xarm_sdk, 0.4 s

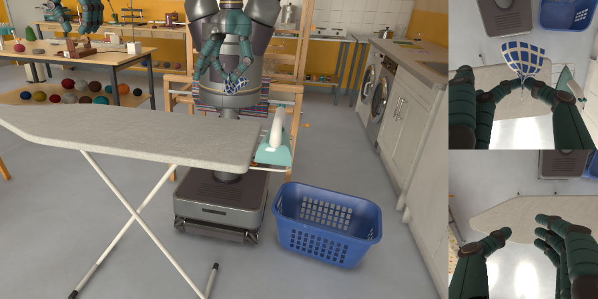R 562 -486 1213, 0 0 -100, 0 100 0, 60, tips 0 -45 232, 37 42 235, 0 43 235, -37 43 235. L 508 105 1058, -2 2 -100, 14 99 1, 2, tips 0 17 230, 37 -136 228, 0 -13 231, -37 -124 232. Camera 1642 345 1340, -87 -19 -46, -23 97 3
right.set_servo_cartesian([561.6, -485.8, 1213.0, 179.8, -0.1, 179.8])
right.set_gripper_position(251)
right.move_thumb(0.0, -45.4, 232.2)
right.move_index(36.8, 42.4, 234.7)
right.move_middle(0.0, 42.5, 234.6)
right.move_ring(-36.8, 43.0, 234.6)
left.set_servo_cartesian([507.6, 104.9, 1058.3, 179.1, -1.1, 172.1])
left.set_gripper_position(9)
left.move_thumb(0.0, 17.2, 230.1)
left.move_index(36.8, -136.1, 228.0)
left.move_middle(0.0, -13.1, 231.2)
left.move_ring(-36.8, -123.7, 232.0)

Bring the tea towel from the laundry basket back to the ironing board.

right.set_servo_cartesian([561.6, -486.0, 1212.9, 179.6, -0.2, 179.8])
right.move_thumb(0.0, -45.8, 232.3)
right.move_index(36.9, 42.5, 234.6)
right.move_middle(0.0, 42.6, 234.6)
right.move_ring(-36.9, 42.6, 234.5)
left.set_servo_cartesian([562.2, 15.0, 1041.2, 179.7, -0.4, 175.0])
left.set_gripper_position(0)
left.move_thumb(0.0, -3.5, 220.2)
left.move_index(36.9, -142.1, 224.1)
left.move_middle(0.0, 15.3, 216.9)
left.move_ring(-36.9, -123.8, 231.9)
